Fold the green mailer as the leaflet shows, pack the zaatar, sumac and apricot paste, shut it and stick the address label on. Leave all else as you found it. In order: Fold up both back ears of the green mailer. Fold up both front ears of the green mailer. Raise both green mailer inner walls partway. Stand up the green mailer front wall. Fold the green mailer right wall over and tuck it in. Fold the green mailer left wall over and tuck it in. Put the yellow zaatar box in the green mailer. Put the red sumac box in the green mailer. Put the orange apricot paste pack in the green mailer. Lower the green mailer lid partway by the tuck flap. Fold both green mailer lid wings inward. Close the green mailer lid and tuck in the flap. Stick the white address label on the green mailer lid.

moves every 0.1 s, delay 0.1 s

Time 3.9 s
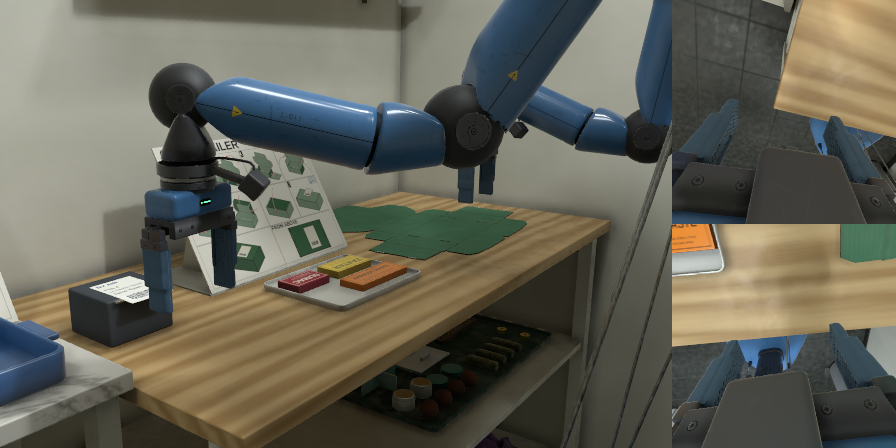C513 R569569590500600500555500584094e636534554 L458569444500600500555500584094e537520454

hold
B501498500
B503492499
B506483498
B508474498
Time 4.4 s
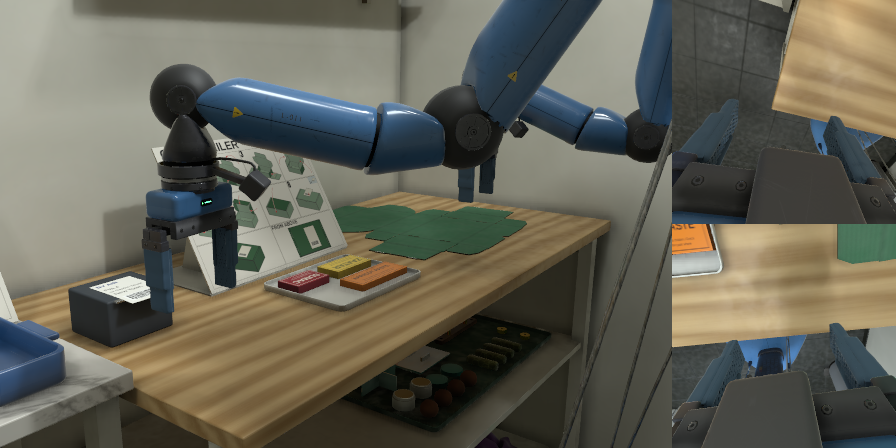C513 R570569592500600500555500584094e637534555 L458569446500600500555500584094e537520455

B511466497
B513459496
B515453496
B517448495
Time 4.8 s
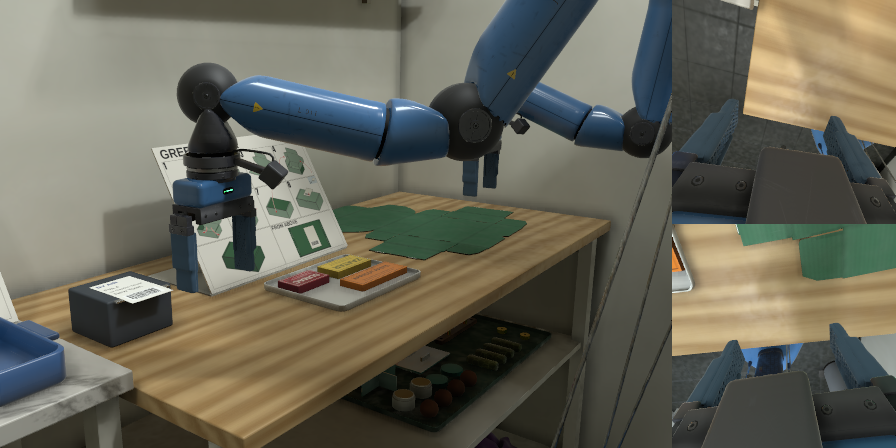C513 R575569610500600500556500583094e641534570 L462569465500600500556500583094e540520471

B519444495
B520440495
B521437494
B521436493
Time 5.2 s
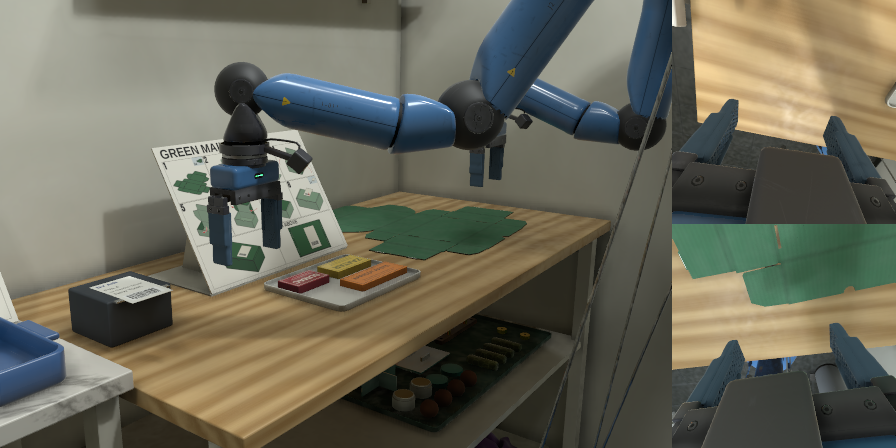C513 R584569636500600500557500582094e649534595 L469569494500600500557500582094e547520497

B521435494
B521436494
B520438494
B519441495
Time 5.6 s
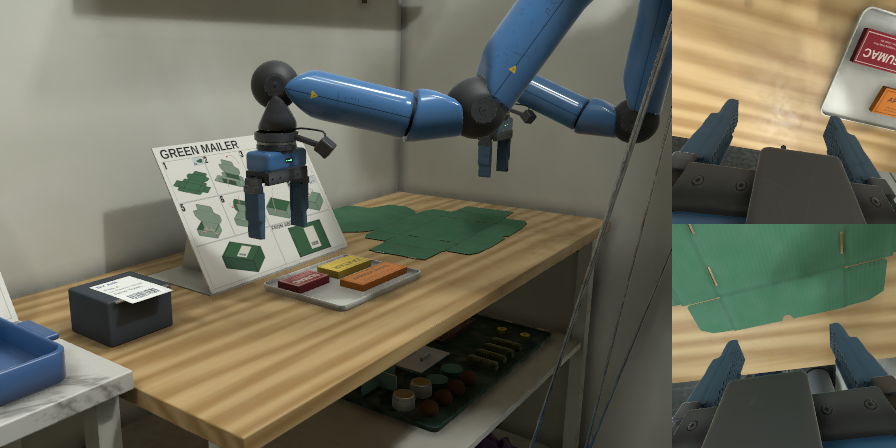C513 R595569667500600500559500581094e659534624 L477569527500600500559500581094e555520528

B518445495
B516451495
B514457496
B512463497
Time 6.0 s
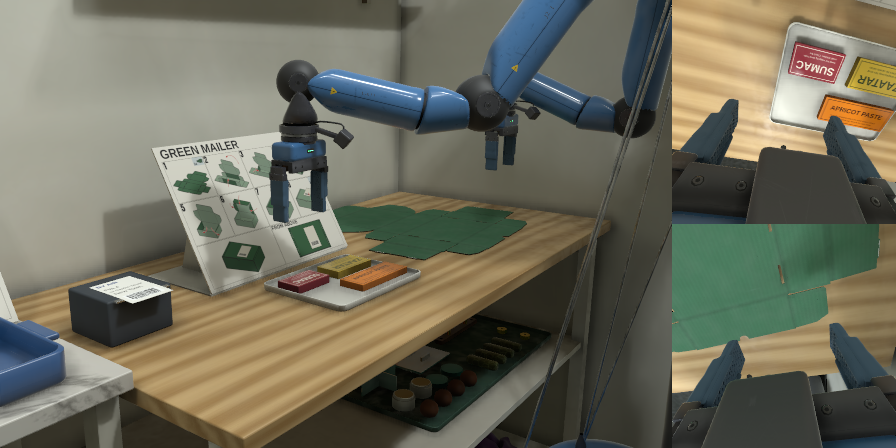C513 R604569692500600500560500580094e668534648 L484569553500600500560500580094e562520555

B510470497
B508478498
B505487499
hold
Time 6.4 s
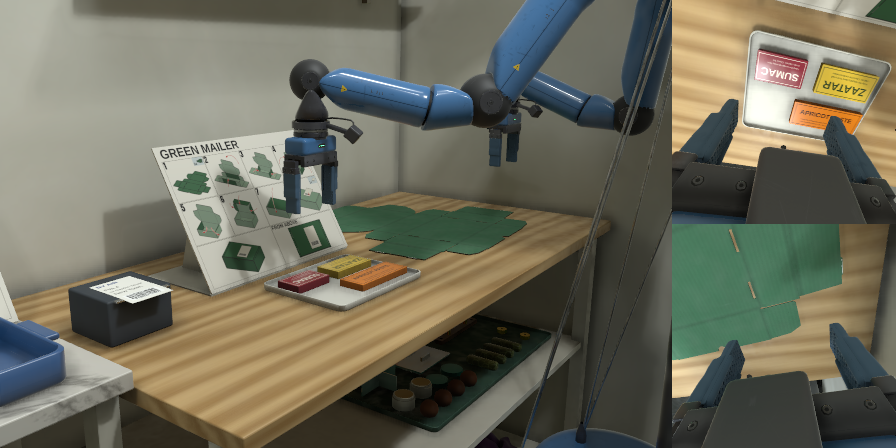C513 R609569705500600500560500580094e673534662 L488569567500600500560500580094e567520569

L499501497
hold
hold
hold
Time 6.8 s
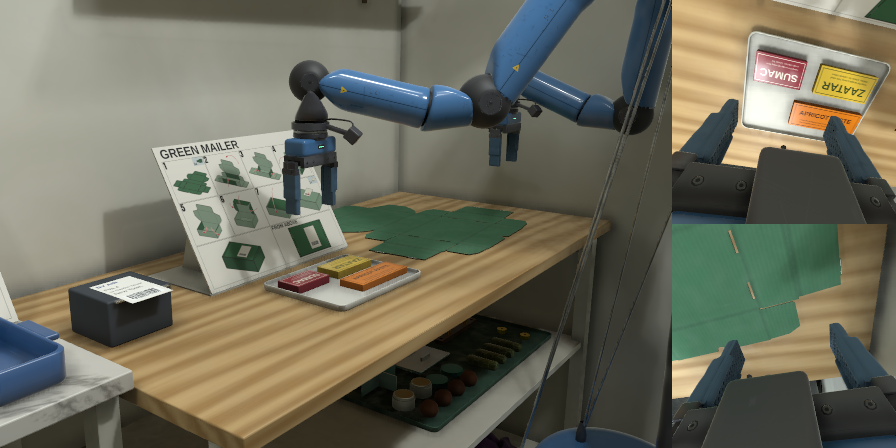C513 R609569704500600500560500580094e674534663 L487569566500600500560500580094e567520570

hold
hold
hold
hold
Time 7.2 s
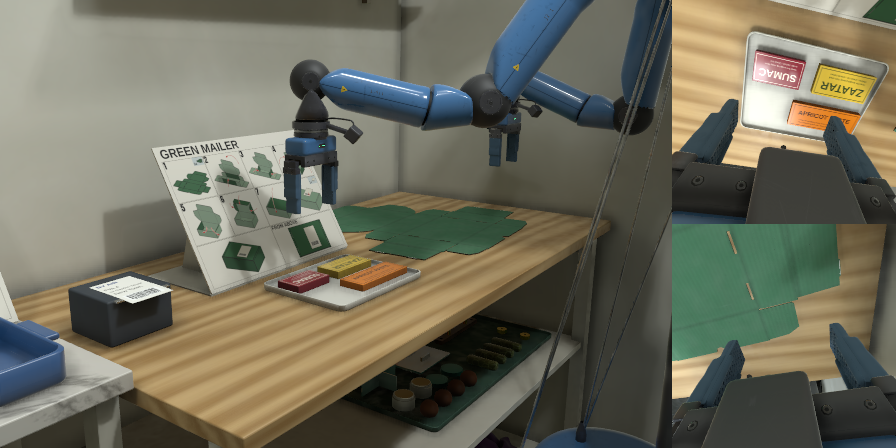C513 R609569705500600500560500580094e674534663 L488569567500600500560500580094e567520570

hold
R491507509500499500460 L509508523500499500460
R483516519500499500460 L518515547500499500460
R480519524500499501460 L521518556500499501460
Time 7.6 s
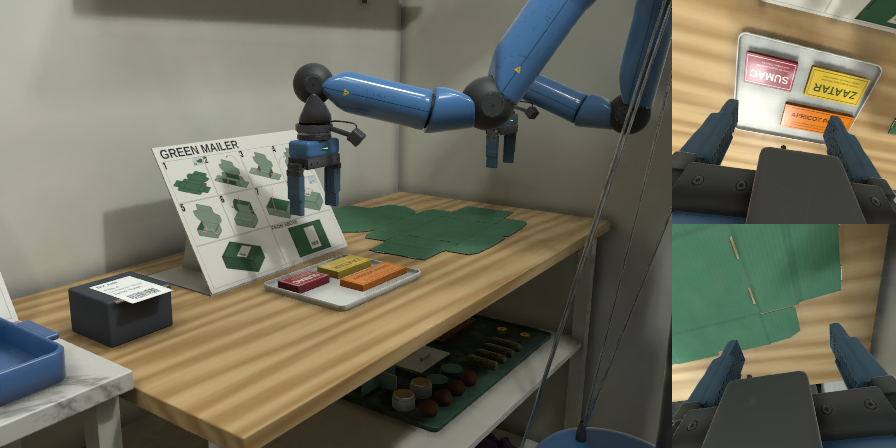C513 R606571707500600500560500580094e672533664 L490572574500600500560500580094e568521572

R480519524501499501460 L520518555
R480518522501499501460 L520519554501499500500
R479517520501499501460 L520518552502499500460
R479516520501499501460 L521518551501499501460
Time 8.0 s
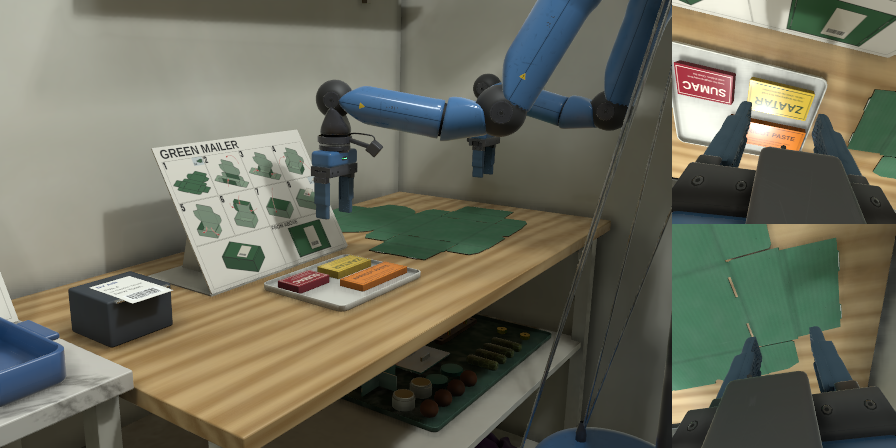C513 R597580717499600500559500581054e664532671 L499580598499600500559500581060e577525580

R480517521501498501460 L521518552501499501460
R480518522501498501460 L520518554501499500461
R480518522501499501473 L520518554501498500500
R480517522 L520518554
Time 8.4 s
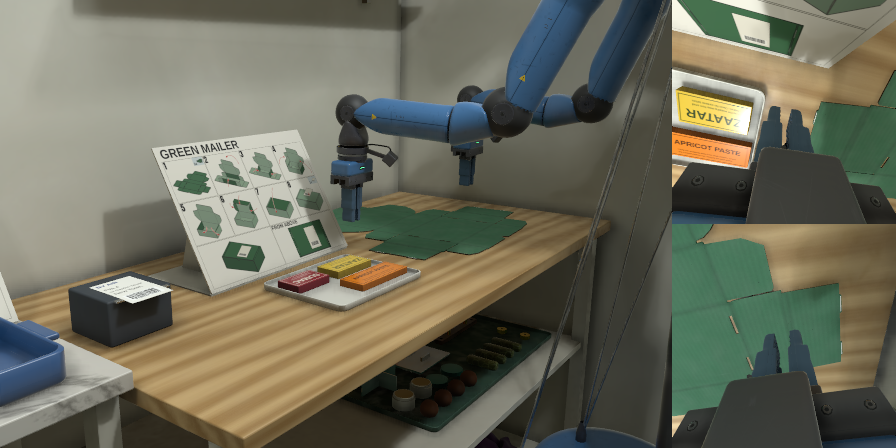C513 R588588726498600501557500582014e655528678 L508588622498600501557500582003e582526587

R479517522500499501500 L520518553501499501500
R479517521501498501500 L520517553
R481516519 L519516549501499500500
R489509512 L511509530
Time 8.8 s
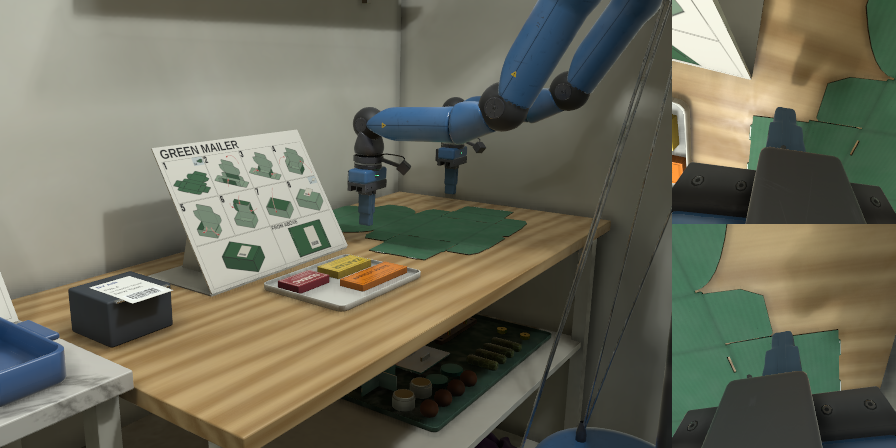C513 R579596736498600502555500583000e644521687 L517596646497600501556501583000e582524597

R496502504
L500499500
hold
R501499499 L500500499501500500500
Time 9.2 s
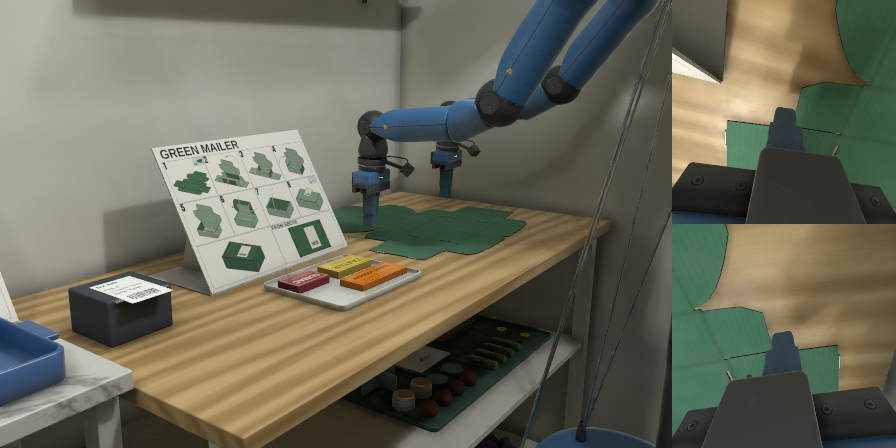C513 R577598738497600502555500583000e639517690 L519598651497600501555500583000e581522601

L500500500
hold
R501500501
hold
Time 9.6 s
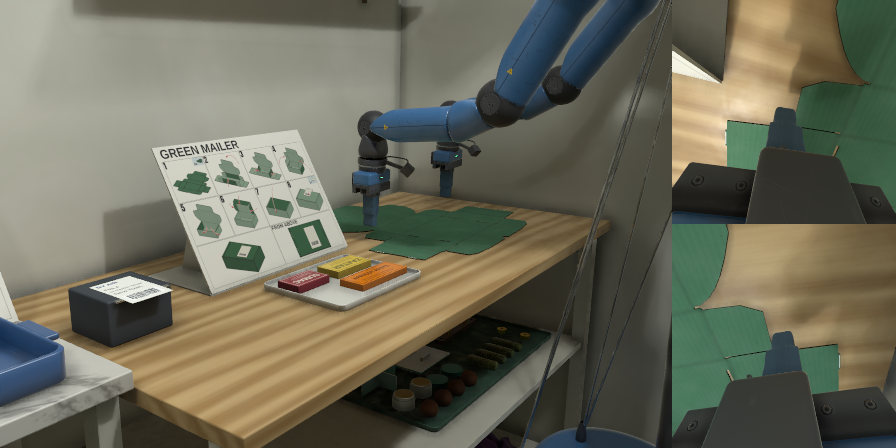C513 R577598738497600502555499583000e640517690 L519598651497600502555500584000e581522600

hold
hold
R499515498500499501500 L503515499
R498530497 L505529500499499501500
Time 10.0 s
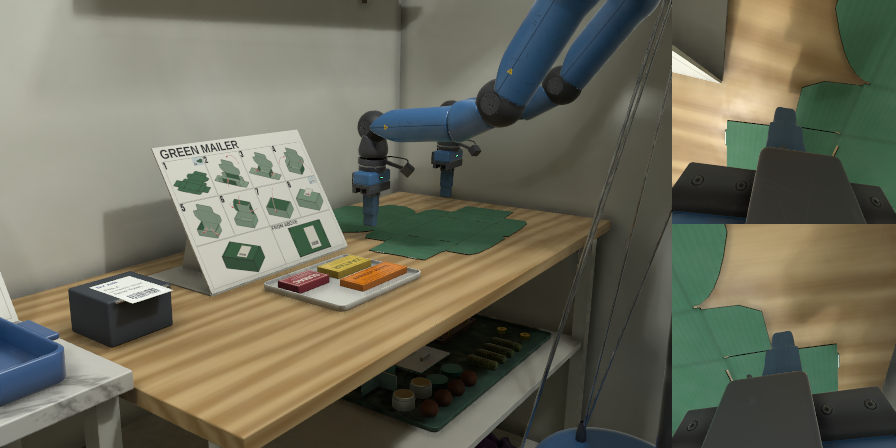C513 R577598738497600503555500584000e640518690 L519599651497600502555499584000e581522600

R498527498 L504526501
R498516499 L501515501
L500507500
R500504499
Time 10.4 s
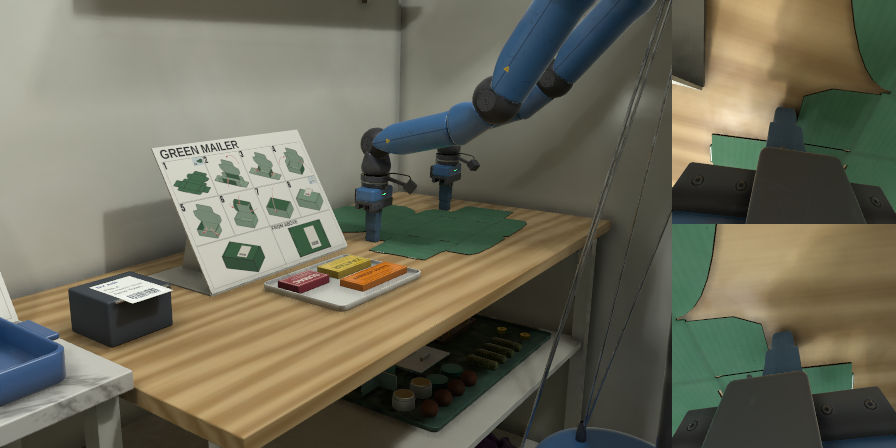C513 R576608737497600502554500584000e635513693 L520608651497600501554501584000e580521602

R500504499499500500500
hold
hold
R497503494 L503502504
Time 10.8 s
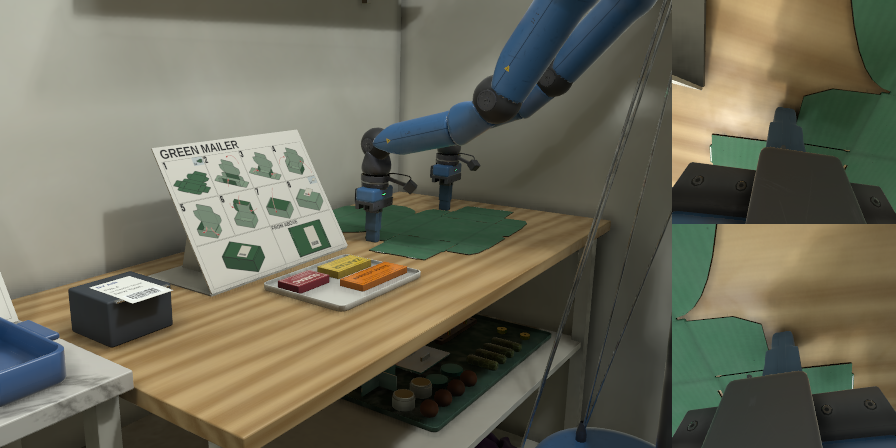C513 R576608737497600502554500584000e635513694 L520608651496600501554501584000e580521603

R495501490 L505501507
R495501491 L504501507
R497500496 L502500504
R497496496 L502496504502500499500
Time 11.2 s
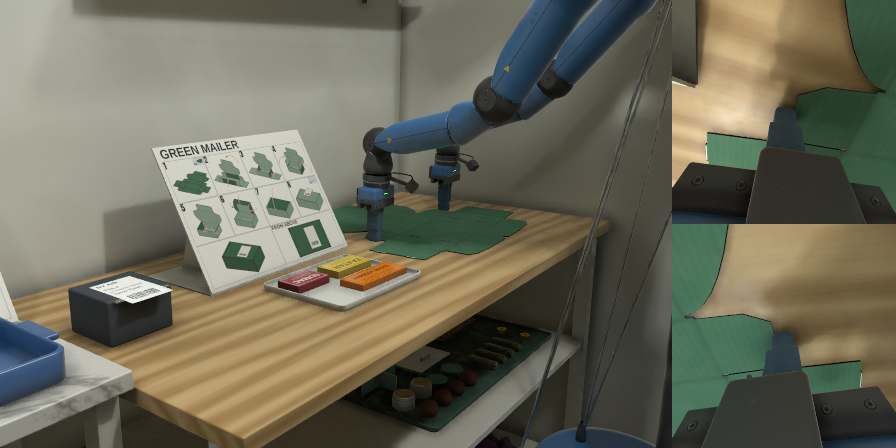C513 R575608736497600502554500584000e635514692 L521608652496600500554502584000e580521603

R497491496 L503491504
R497486494497499502500 L504485505503500499500
R496482491 L505481508503500498500
R493478488497500502500 L508478512503500498500
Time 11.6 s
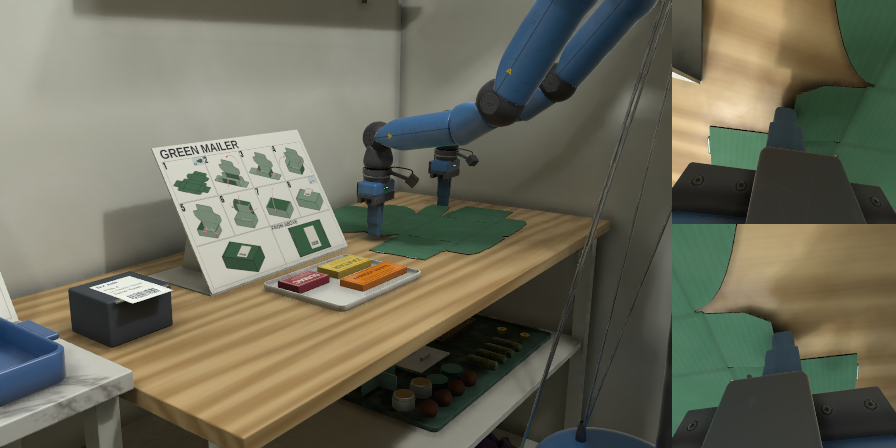C513 R574603735496600501554501584000e637516691 L522603653497600502554500584000e582522602

R492480486496500503500 L509480513504500497500
R499496497495500503500 L502496502505500496500
R508514511494500503500 L493513489505500496500
R508524513495499503500 L492523488505500497500
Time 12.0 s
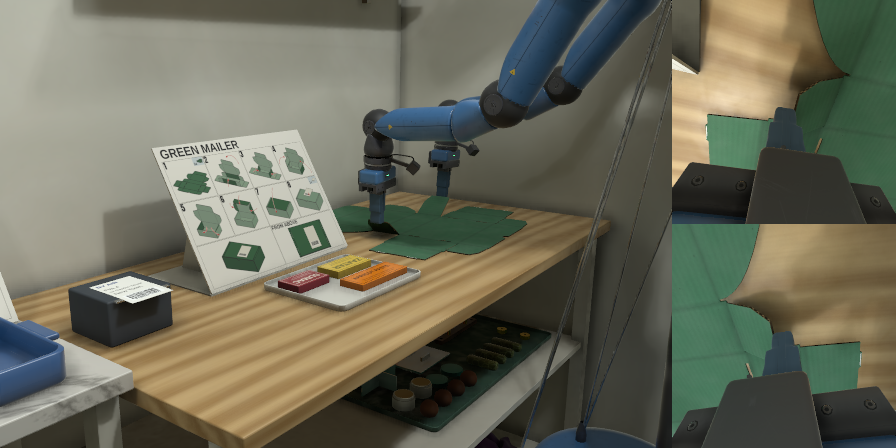C513 R574598733493600496554507584000e639518689 L523598654501600507554493584000e583523601

R504524509497500503500 L494524493504500498500
R503515503498500502500 L498515496
L500504498
R501499500
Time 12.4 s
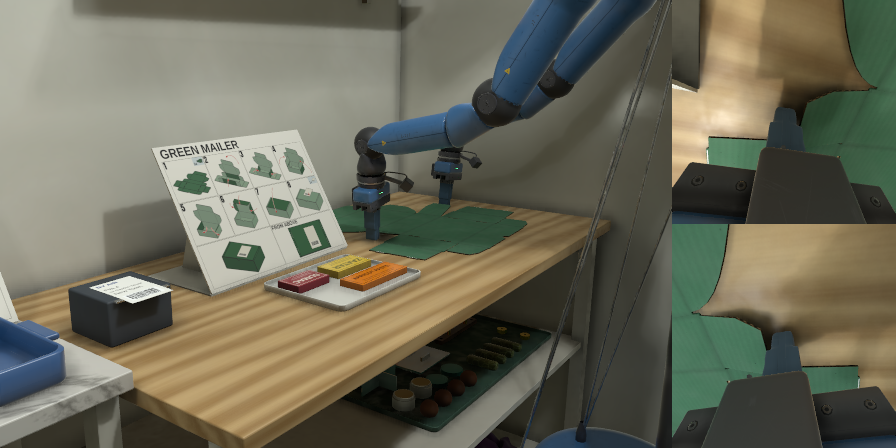C513 R576607736490599491553513584000e637514695 L521606651503599512554488584000e580522600

hold
hold
hold
hold
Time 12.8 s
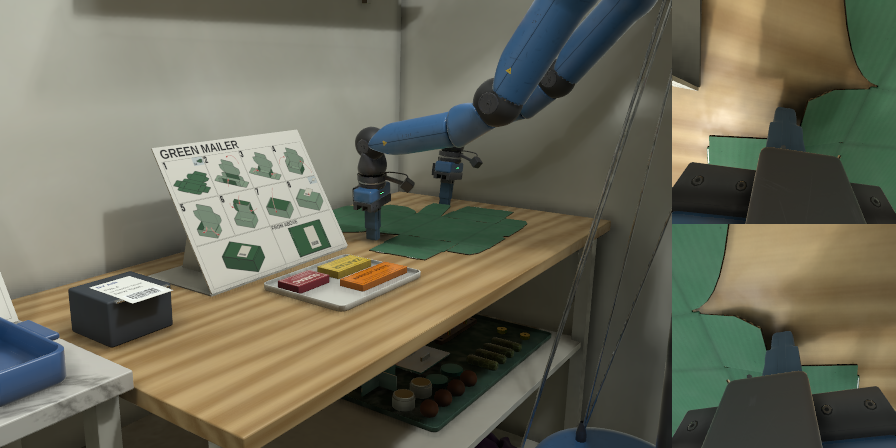C513 R576606736490599491553513584000e637514695 L521606651503599512554488584000e580522599

hold
R500499500
hold
hold
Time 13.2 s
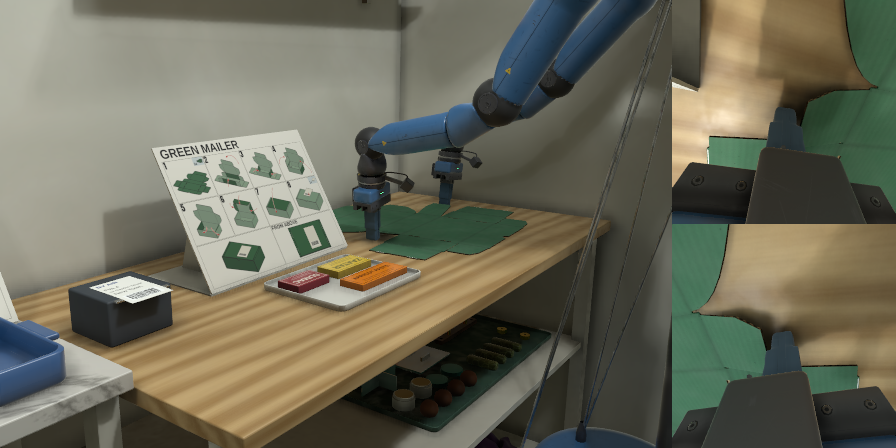C513 R576606737490599491553513584000e637514695 L521606651503599512554488584000e580522599

hold
R496499495499500500500 L503499505501500499500
R493497490 L507496510502500499500
R493489489499500501500 L507489511
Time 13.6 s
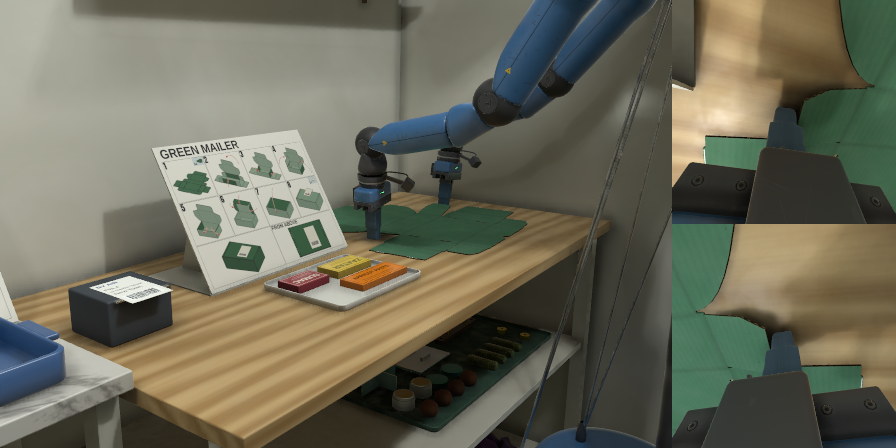C513 R574606735490599491553514583000e637513695 L522606653504599513554487583000e580522600

R494482488499500501500 L507482511
R492480484 L510479515
R489481480 L513480519
R486485476 L516484523501500499500
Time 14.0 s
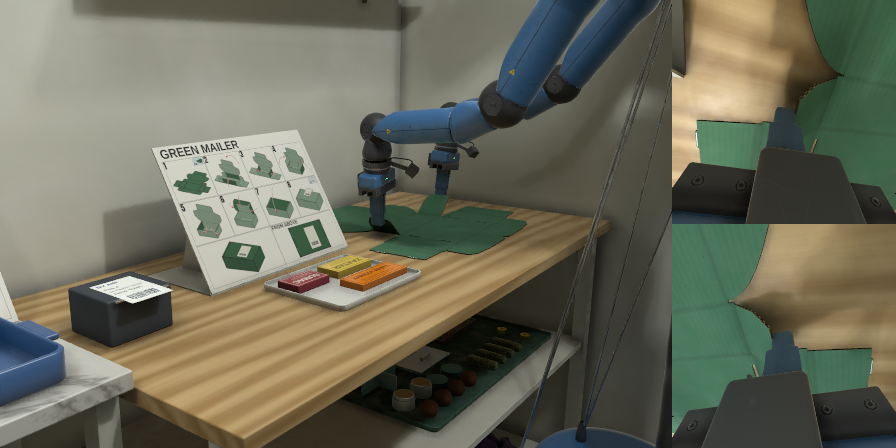C513 R571597730489599491554514583000e639517691 L525597657504599513554487583000e582523600

R484489474 L517488526501500499500
R483495473497500501500 L517495528502500498500
R482502472497500502500 L517502528503500498500
R483510474 L517510525
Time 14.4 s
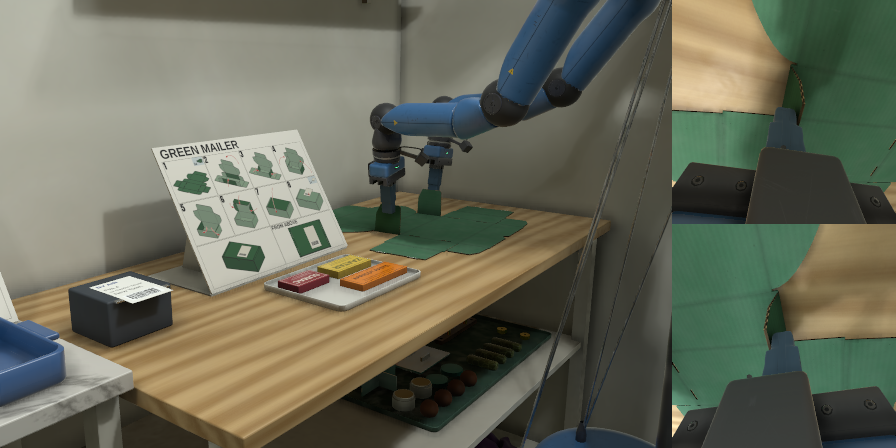C513 R564594719488599488554516583000e638519685 L532594669506599515554484583000e584522604

R485516477 L515517522
R489521482499499500500 L512521518
R492523487 L508523513
R495518493 L505518507
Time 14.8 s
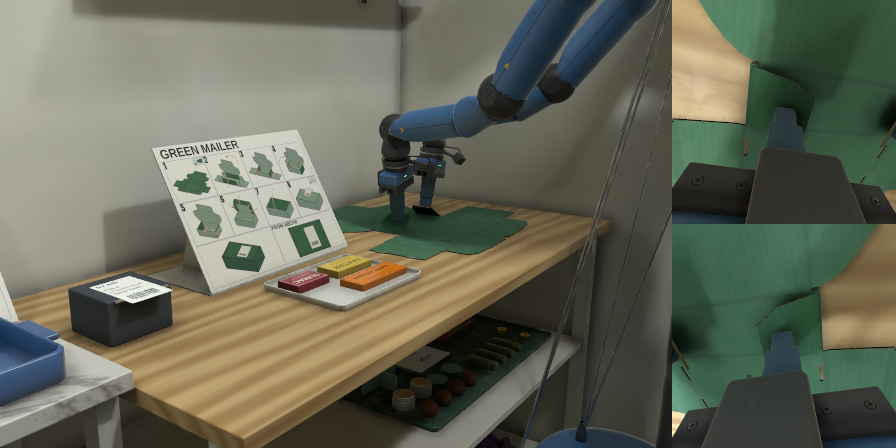C513 R558601710488598487553517583000e633516683 L538602678506599516554484583000e584519610

R499508498 L501507501
R505487507501500500500 L495487492500500501500
R512469517502501499500 L489470482499500501500
R520471527504501498500 L483470471496500502500
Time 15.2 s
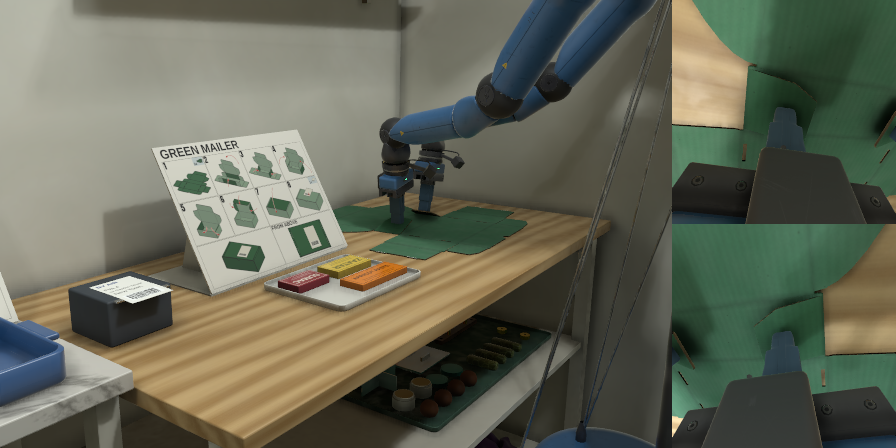C513 R559601711488599488553517583000e632515683 L537601677506599515554484583000e584519611

R527481533505500497500 L481481463494500504500
R536493521505500496500 L495493459495500503500
R545500505504500497500 L513500457496500502500
R551504493503500498500 L527503456497500502500
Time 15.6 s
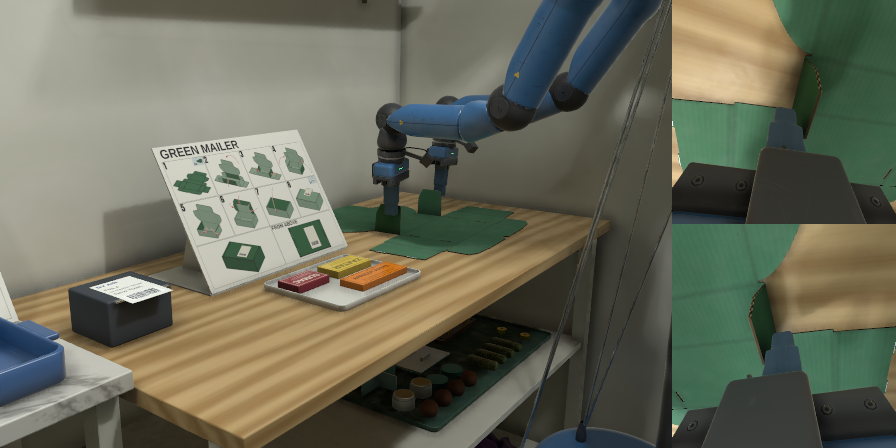C513 R572594721492600495554509584000e642521683 L533594661502600509554492584000e587524601

R552504487503500498500 L534503457497500502500
R553504484502500498500 L535504457497500502500
R552505484502500498500 L534505458497500501500
R551506486502500498500 L534505459497500501500
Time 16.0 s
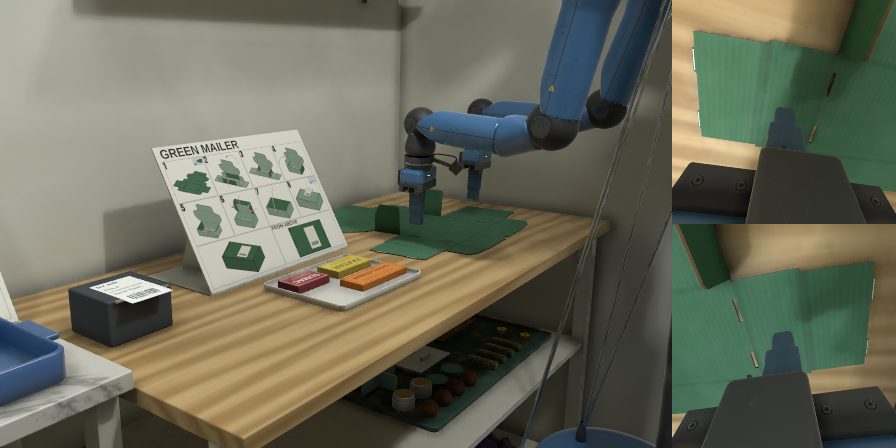C513 R595595716494600499554504584000e661531672 L548596642498600505554497584000e603532585

R550506486502500498500 L533506459497500501500
R550509486 L533510460498500501500
R546512487501500499500 L530512464
R528509491 L518508477
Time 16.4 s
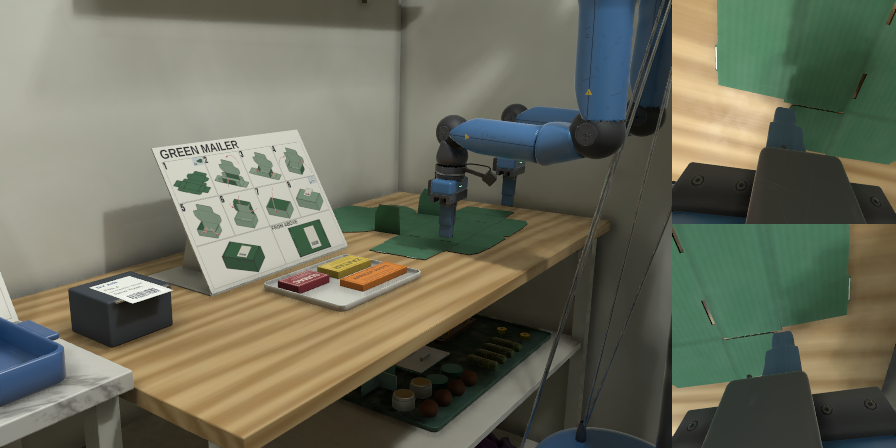C513 R617599710496600501554501584000e679534660 L562599624497600502554500584000e619534569

hold
L499501501
hold
R499500501
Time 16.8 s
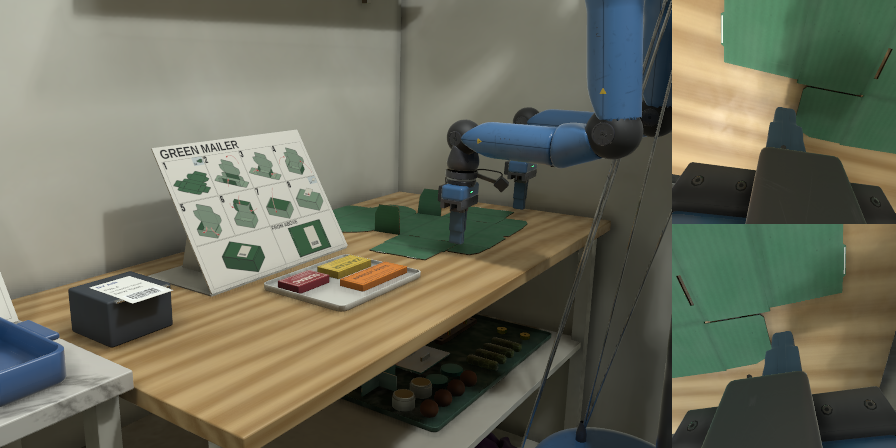C513 R622601708496600502554501584000e684534656 L565601621497600502554500584000e624533564

hold
hold
R502499499 L501499499
R501499500
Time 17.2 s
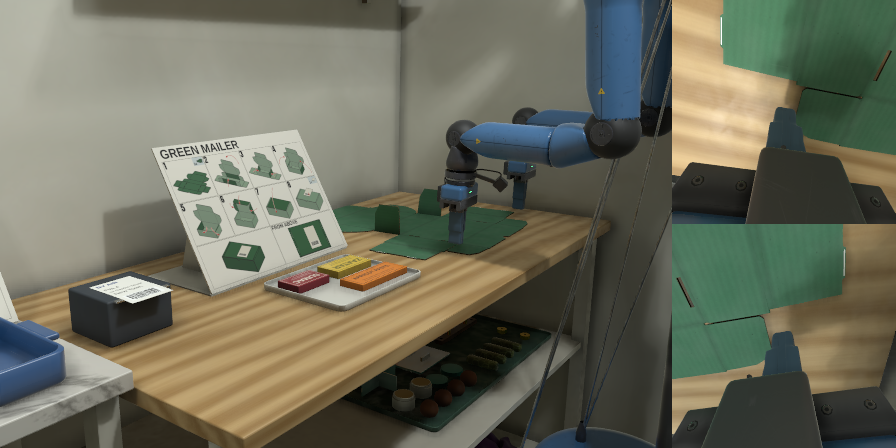C513 R622600708497600502554501584000e684534656 L565601621497600502554500584000e624533565

hold
hold
hold
R500509498 L501509501
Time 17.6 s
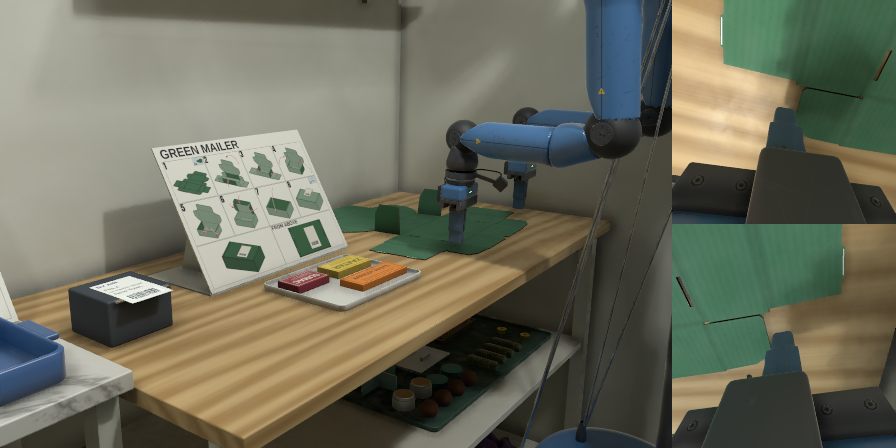C513 R622600709497600502554501584000e684534656 L565601621497600502554500584000e624533565

R500517497 L502518502
R499517497 L502517502
R498513498 L501512503
R497507496 L503507505
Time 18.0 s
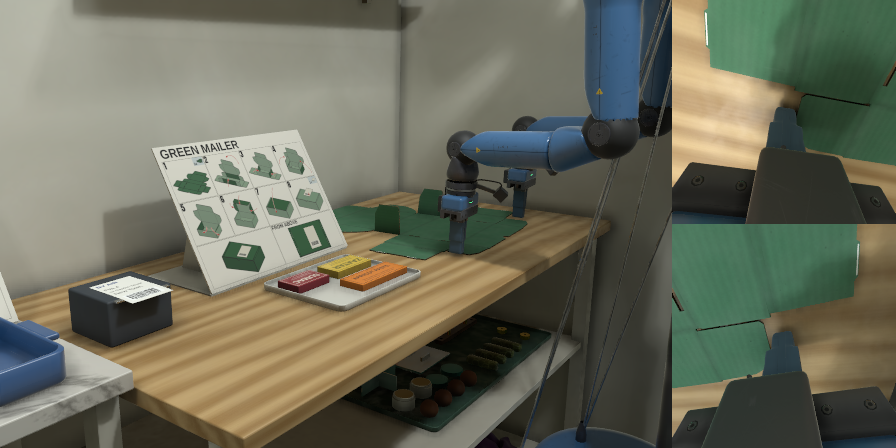C513 R622607707497600501554501584000e684534656 L566607622497600502554500584000e623533565

R496502493 L505502506
R497500494 L504501505
R498499497 L503500504
R498496497 L503496504
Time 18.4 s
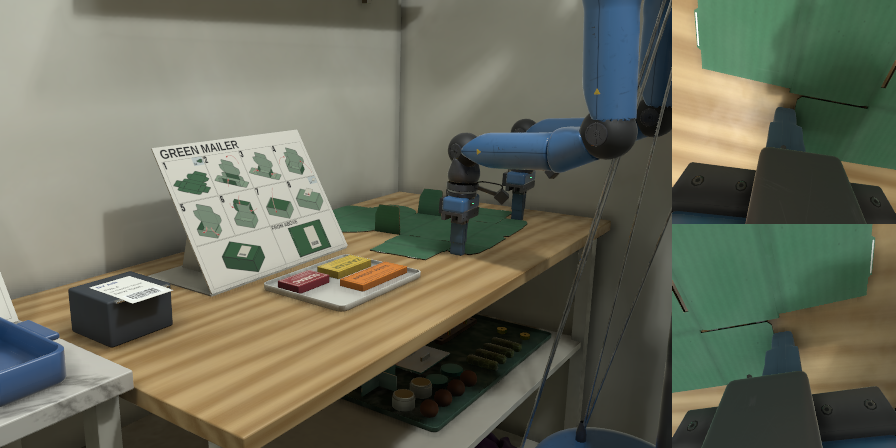C513 R621608706497600503554499584000e684534656 L567608623496600501554501584000e623533566

R498491496498500501500 L503491505502500499500
R497486494497500502500 L503486506503500498500
R496482492497500502500 L505482507503500498500
R493479489496500502500 L507478511504500498500
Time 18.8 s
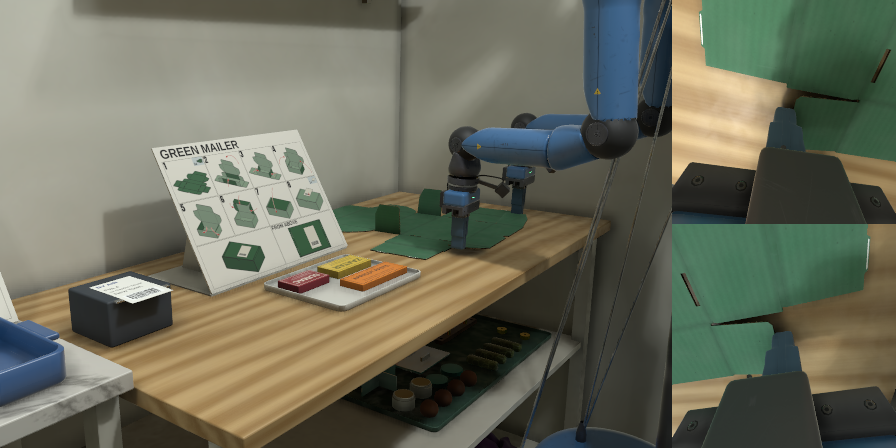C513 R620603705496600501555501584000e685534656 L567603624497600502554500584000e623533565

R493480488496500503500 L508480513504500497500
R499495499495500503500 L501495502505500496500
R506513512495500503500 L491512491506500496500
R505523516495500503500 L488522491505500497500
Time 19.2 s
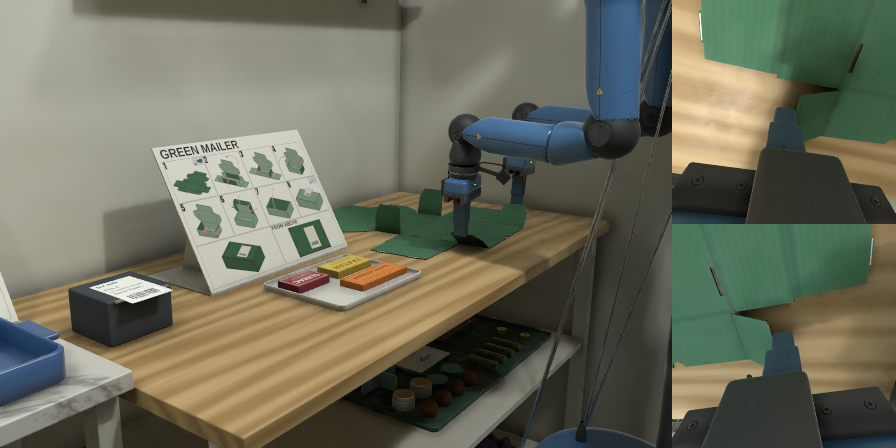C513 R619598704493600496554507584000e685534655 L568599625501600508554493584000e624533565

R500524512496500502500 L490524496503500498500
R498515506 L494515498502500499500
L498504499
hold
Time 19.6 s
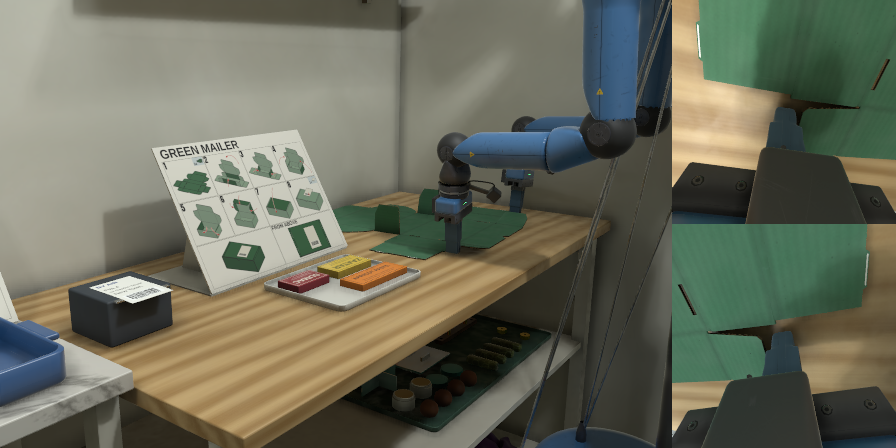C513 R620606708491599491554513583000e681534658 L564606623504599512554488583000e623534567

R501499499
hold
hold
hold
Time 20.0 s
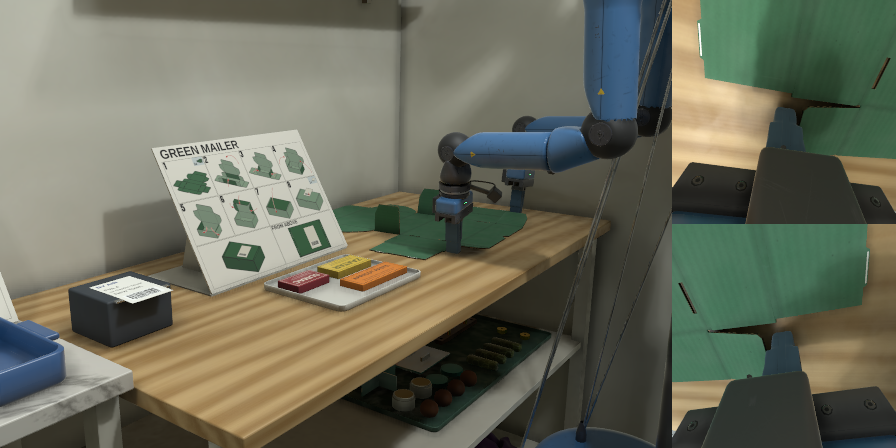C513 R620606708490599491554512583000e682534658 L564606623504599512554488583000e623533567

R499501500 L500500501
hold
hold
hold
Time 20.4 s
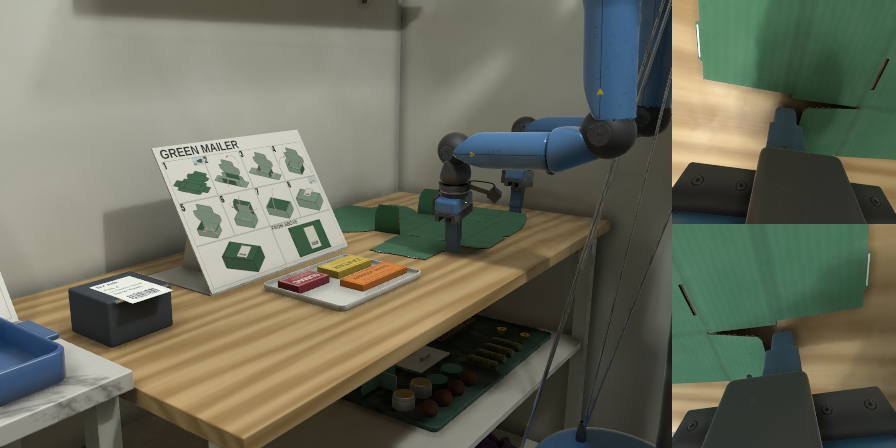C513 R620607708491599491554512583000e681534658 L564606623504599512554488583000e623534567

R497498495499500501500 L503499505501500500500
R494496490 L506496510501500499500
R494490490499500501500 L507489510501500499500
R493483490 L507482511
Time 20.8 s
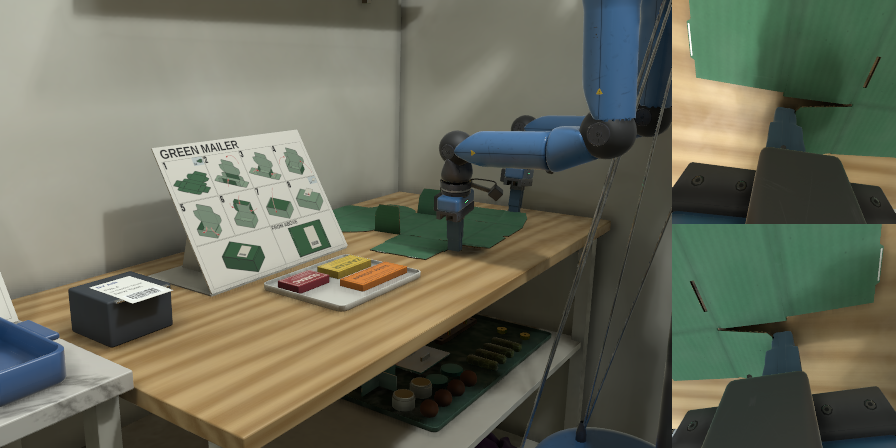C513 R618605706490599491554513583000e682534658 L566605625504599512554487583000e623534567

R491480485 L510480515
R488480481 L512480519
R486484477 L515484524
R484488476 L517488527501500499500
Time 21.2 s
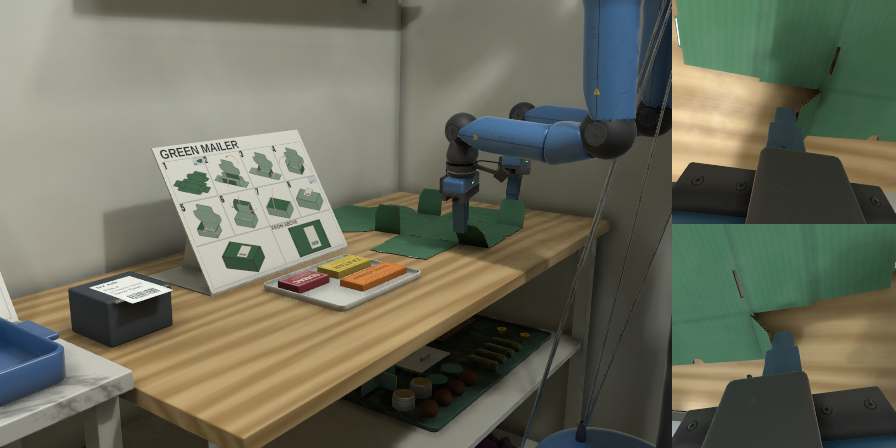C513 R614596699489599490554514583000e683534657 L570596632504599513554487583000e622533566

R482495474498500501500 L518494528502500499500
R482502473497500502500 L518502527503500498500
R483510474497500502500 L517511525
R485516477 L515517522
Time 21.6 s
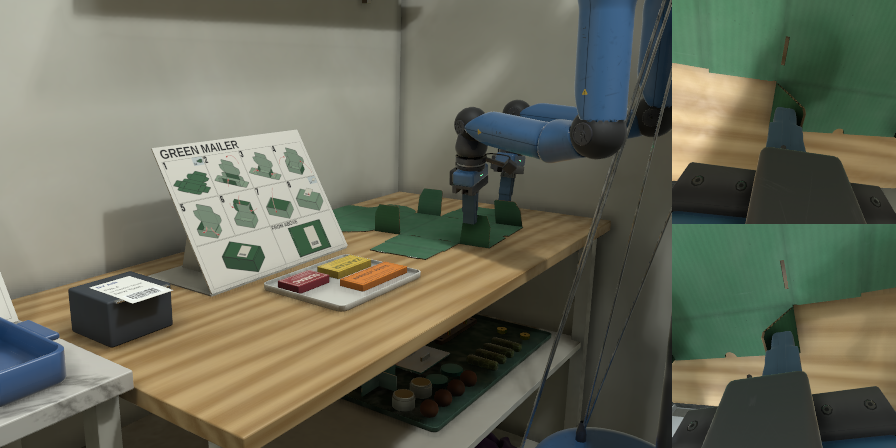C513 R606595688488599488554517583000e684534657 L578595644506599515554484583000e619534568

R488521482 L512521517
R492523487 L508522513
R496518493 L505518508
R499508497501500501532 L502509503502500501532
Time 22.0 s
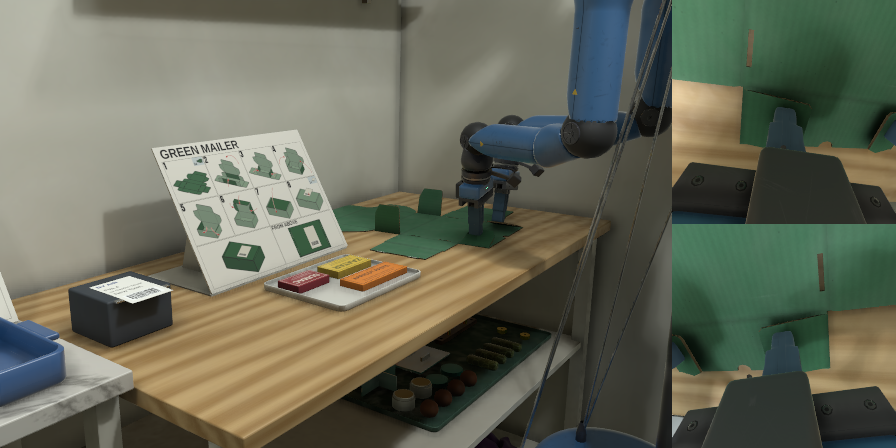C513 R602604681488598487554518582000e682534658 L582604651506599515554484583000e616534572

R502491503504501506500 L498491497504499505500
R506477508507502511500 L496477491507498510500
R510472511509502512500 L494472486507497514500
R512472512511502511500 L493472484506497515500
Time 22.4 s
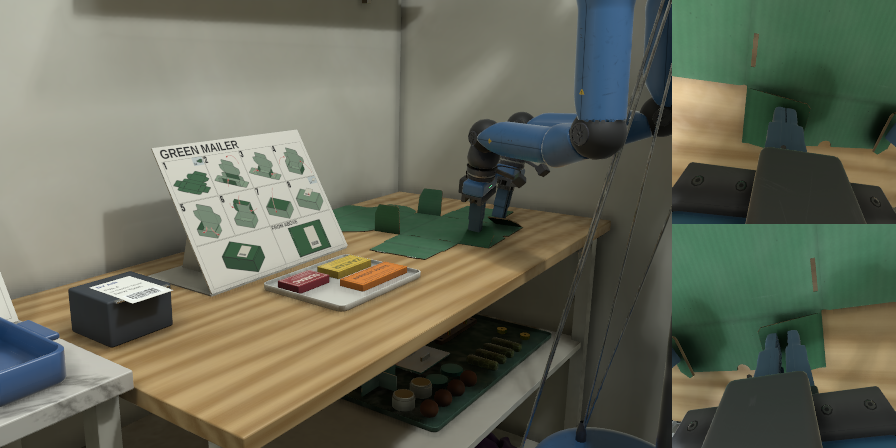C513 R603599683477597495554517583017e688534655 L581599649495597523554483583007e619534567

R512473510512502511500 L495473485506498515500
R512475509511502511500 L497475485506498515500
R514481512510502511500 L494481482506498514500
R514490515510502511500 L492490481506498513500
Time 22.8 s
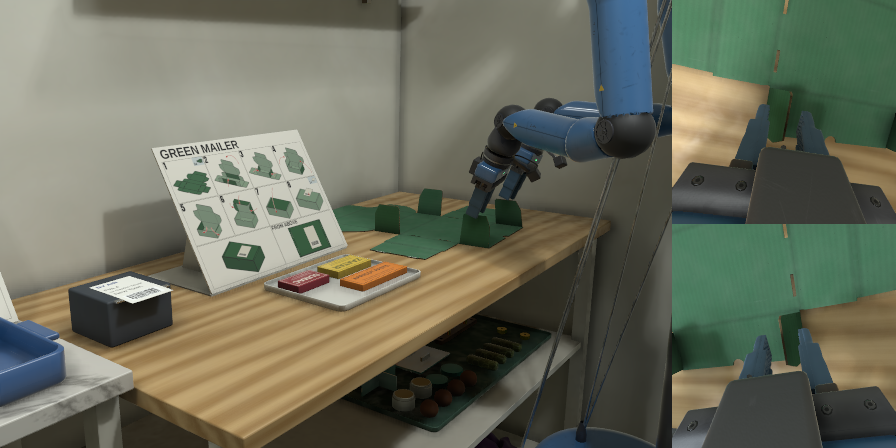C513 R609587687461591511553513584032e703531649 L579587642473591531554488583032e625531552

R509507509508502509500 L495507488505499510500
R502522501505501506482 L500521497504500507482
R499526498 L501526502502500504500
R498523498501500501500 L501523503
